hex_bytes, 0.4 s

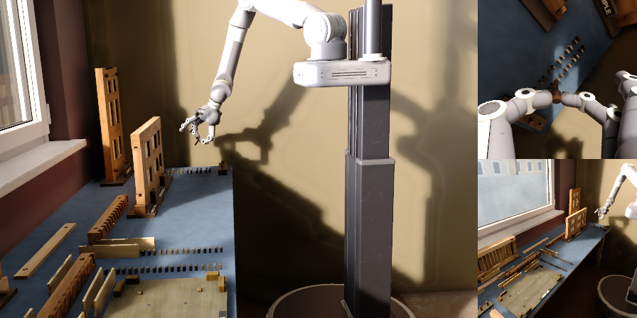R -199 361 2151, -45 87 20, -60 -46 66, 10, tips 0 -19 157, 30 95 176, 0 14 159, -30 95 176. Base. Camera 529, -1 21 98, 100 4 0

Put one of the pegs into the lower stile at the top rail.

9AF77A8AD6D69F6AC4FFF800800800800800800800800800800800800800800800
